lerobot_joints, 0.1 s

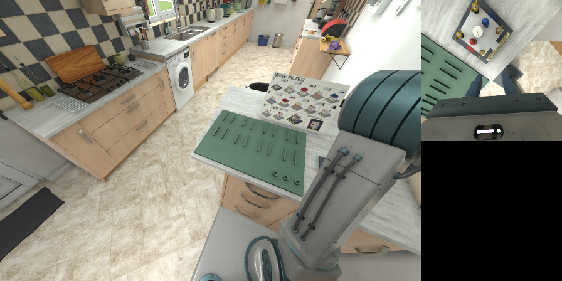R joints -19 23 -63 102 22 69 -3, 454 -227 236, -1 0 -100, -73 -69 0, 44. Torso joints 581. Base. Camera -6 183 668, 59 27 -76, 42 -91 0
{"j1.pos": -19.3, "j2.pos": 23.2, "j3.pos": -62.8, "j4.pos": 101.7, "j5.pos": 21.8, "j6.pos": 69.1, "j7.pos": -3.1, "grip.pos": 40, "t1.pos": 580.5, "forward.pos": 0.0, "left.pos": 0.0, "turn_left.pos": 0.0}

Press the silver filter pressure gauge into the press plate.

{"done": true}
